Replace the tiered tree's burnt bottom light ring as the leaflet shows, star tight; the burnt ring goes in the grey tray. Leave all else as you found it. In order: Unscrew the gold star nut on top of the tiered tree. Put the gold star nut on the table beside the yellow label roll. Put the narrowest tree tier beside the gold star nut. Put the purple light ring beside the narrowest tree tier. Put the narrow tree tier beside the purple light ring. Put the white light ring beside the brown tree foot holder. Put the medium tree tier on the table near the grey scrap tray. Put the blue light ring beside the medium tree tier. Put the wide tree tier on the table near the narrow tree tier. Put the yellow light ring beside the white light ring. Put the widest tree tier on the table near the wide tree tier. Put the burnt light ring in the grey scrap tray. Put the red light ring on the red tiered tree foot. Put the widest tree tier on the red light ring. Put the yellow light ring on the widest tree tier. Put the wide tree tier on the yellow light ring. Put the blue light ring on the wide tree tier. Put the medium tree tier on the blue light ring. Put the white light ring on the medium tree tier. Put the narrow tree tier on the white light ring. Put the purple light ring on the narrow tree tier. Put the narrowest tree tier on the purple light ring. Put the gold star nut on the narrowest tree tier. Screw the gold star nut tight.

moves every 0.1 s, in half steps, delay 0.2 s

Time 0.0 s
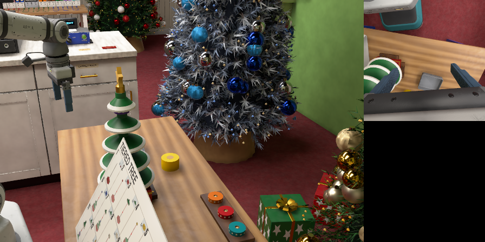C524 R408611526500600500446500584110e375538441

hold
R500498500
R500490500e500492500
R500480500e500480500
R500472500e500470500
R500466500e500462500
R500456500e500458500
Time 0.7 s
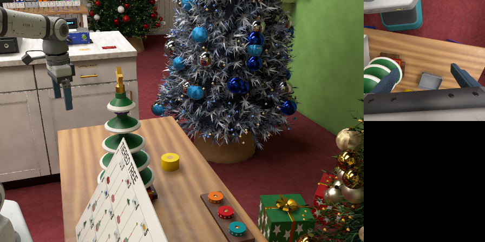C524 R408608526500600500446500584110e375534441

R500448500e499456498
R500446500e499456498
R500450500e499456498
R500456500e500456500
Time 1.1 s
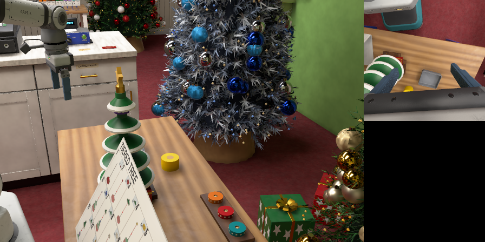C524 R408599526500600500446500584110e375525440

R500458500e500456500
R500456500e500456500
R500454500e500456500
R500456500e500456500
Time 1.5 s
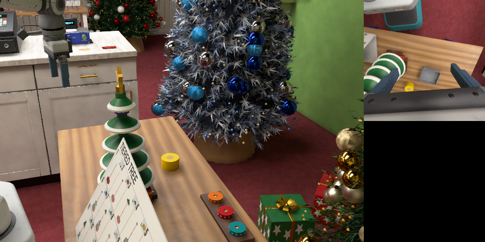C524 R408590526500600500446500584110e375518440

R500456500e500456500
R500458500e500456500
R500456500e500456500
R500454500e500456500
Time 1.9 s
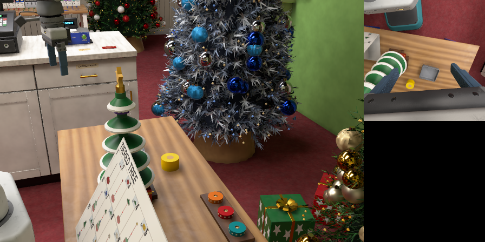C524 R408580526500600500446500584110e375507440

R500456500e500456500
R500456500e500456500
R500456500e500456500
R500456500e500456500
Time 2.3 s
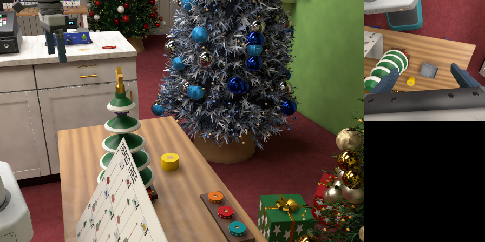C524 R408572526500600500446500584110e375500440

R500456500e500456500
R500458500e500456500
R500456500e500456500
R500456500e500456500
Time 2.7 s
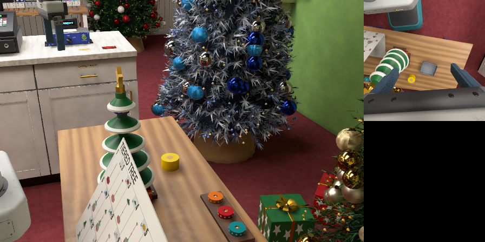C524 R408563526500600500446500584110e375491440

R500456500e500456500
R500458500e500456500
R500458500e500456500
R500460500e500456500
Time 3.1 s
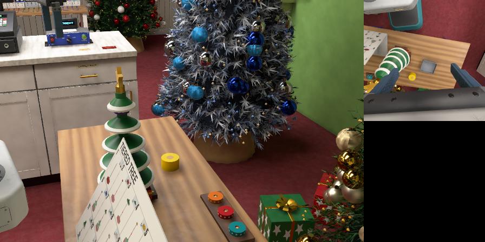C524 R408552526500600500446500584110e375479440

R500466500e500456500
R499476498e500466500
R499488498e500482500
hold
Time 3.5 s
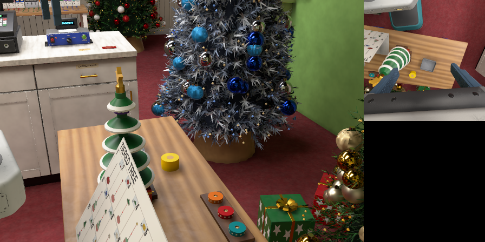C524 R408545526500600500446500584110e375472441

hold
R506500499500506500470
R512502493500512500500
R521508488500522500500
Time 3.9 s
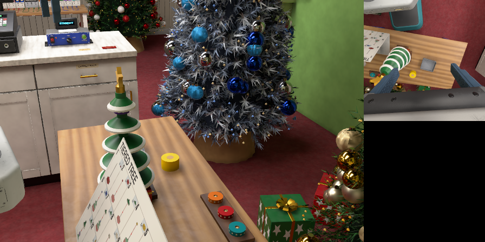C524 R408544526500600500446500584110e375470441

R527514484500530500500
R531516482500534500500
R533518480500536500500
R535518481500538500500
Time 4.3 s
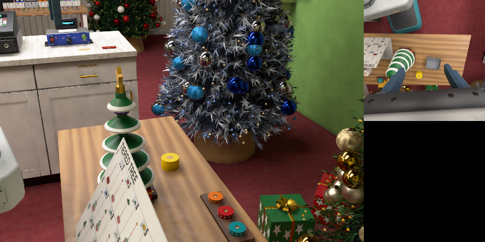C524 R413547522500600500465500594080e375470440

R535518481500538500500
R535518481500538500500
R534516479500536500500
R534516479499536498500
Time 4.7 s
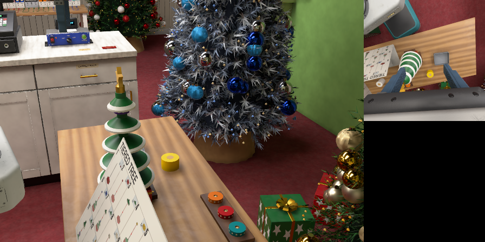C524 R420550519500600500488500599080e375470440

R535518481499536498500
R535518481500538500500
R535516481500538500500
R537516480500536500500
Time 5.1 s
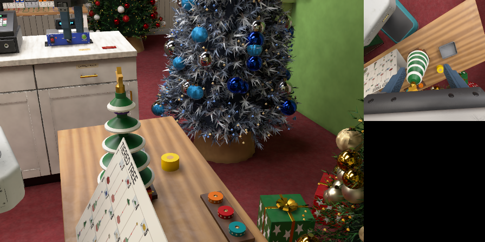C524 R427554514500600500515500599080e376470441

R537516480500536500500
R537516480499538498500
R537514480499538498500
R537514480500536500500
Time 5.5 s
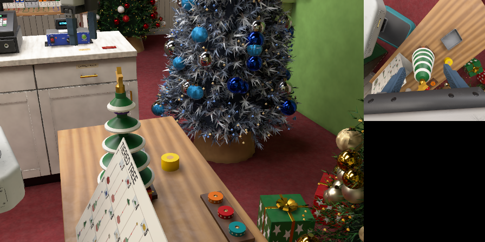C524 R434558510499600500541500591080e378470442

R539514479500536500500
R541514478500538500500
R541512478499538498500
R541512478499536498500
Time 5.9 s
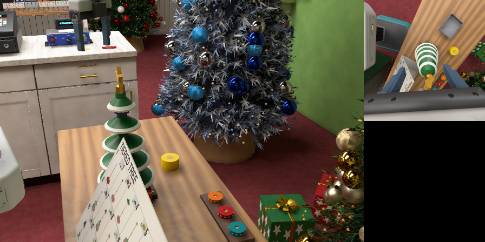C524 R442561506500600500564500577080e380470444

R541512478500536500500
R541510478500538500500
R541508478500538500500
R541506478499536498500
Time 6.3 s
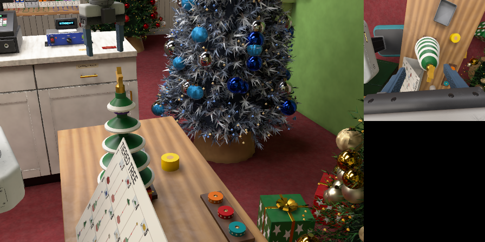C524 R451563500500600500584500554080e385471446

R539506479499532498500
R529504483500524500500
R519502489500518500500
R510500494
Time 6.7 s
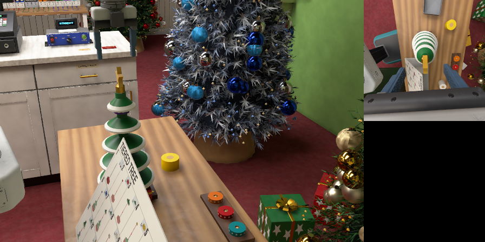C524 R458565496500600500594500535080e387471447

hold
hold
hold
R497510499500498500460
R495522499
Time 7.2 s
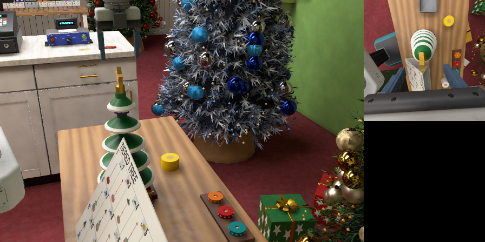C524 R460565495500600500596500529080e389472448

R493538497500498500500
R493548497
R496552498
R500548500
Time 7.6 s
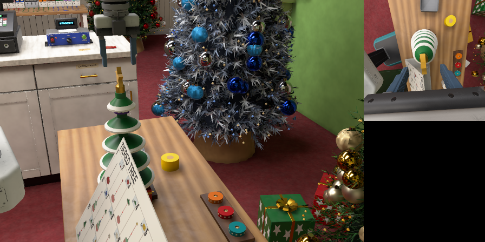C524 R459572495500600500595500531057e390472449

R500538500
R500524500
R499512498
hold
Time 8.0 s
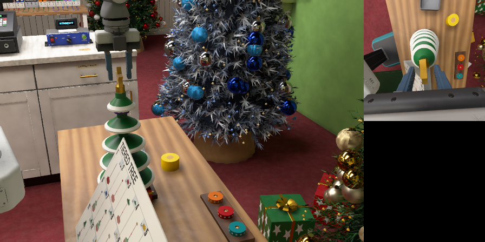C524 R459580495500600500595500531040e393473451

R500500500
R500500500500500500460
hold
hold
hold
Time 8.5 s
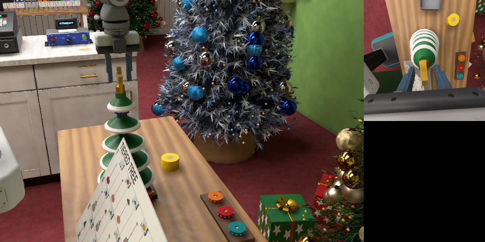C524 R459581495500600500595500531040e394473451

hold
hold
hold
hold
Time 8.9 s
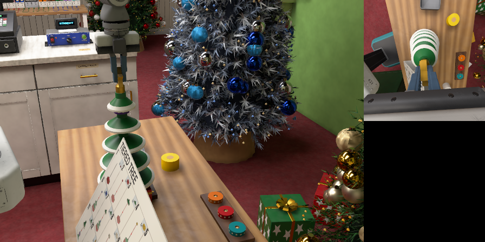C524 R459581494500600500595500531012e394473451

R500498500500456500500
R500498500500412500500
R500498500500392500500
R500498500500392500500
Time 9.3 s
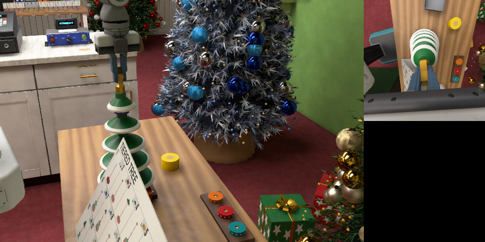C524 R459581494500600500582500558012e394473451

R500498500500390500500
R500498500500390500500
R499500498500390500500
R499500498500392500500
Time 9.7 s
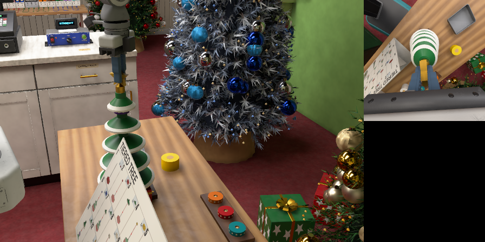C524 R459581495500600500517500599012e394473451

R499500498500392500500
R499500498500390500500
R499500498500390500500
R498500497501392502500
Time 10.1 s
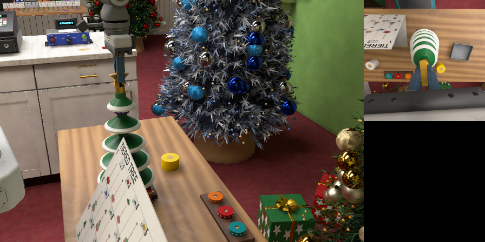C524 R459581495500600500451500587012e394473451

R500500496501392502500
R500500496500390500500
R499500498500390500500
R499500498500390500500
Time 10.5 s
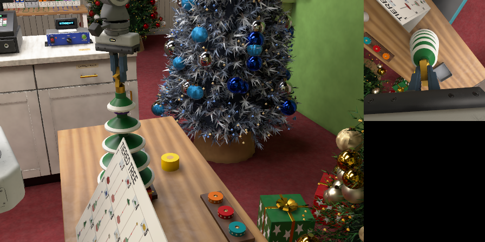C524 R459581495500600500404500527012e394473451

R501500497500392500500
R501500497500392500500
R501500497500392500500
R502500499500390500500
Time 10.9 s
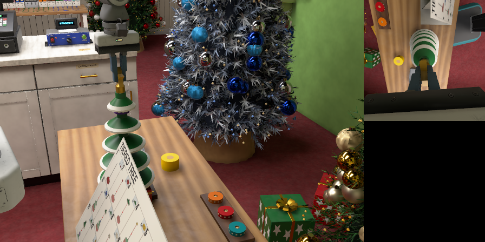C524 R459581495500600500413500451012e394473451

R503500498500390500500
R503500498501390502500
R503500498501392502500
R502500499500398500500
